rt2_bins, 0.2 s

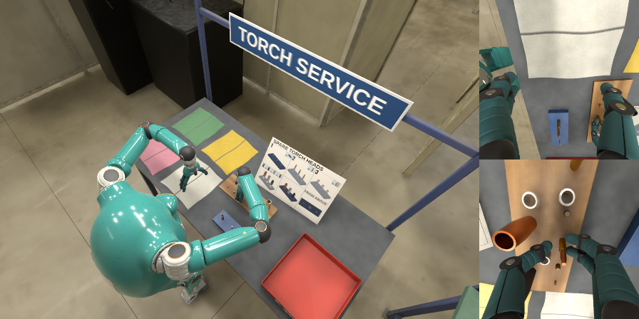R 490 -120 893, 0 0 -100, -98 -21 0, 20, tips 0 -19 146, 12 18 147, -12 18 147. L 341 94 988, -1 -1 -100, 100 -10 -1, 126, tips 0 75 145, 12 -74 147, -12 -74 147. Base. Camera 6 -566 2166, 41 41 -82, 70 -71 0

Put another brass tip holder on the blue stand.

0 127 128 128 128 128 128 232 128 132 128 128 124 128 128 124 128 128 128 128 128 128 128 0 128 128 128 128 128 128 128 128 128 128 128 128
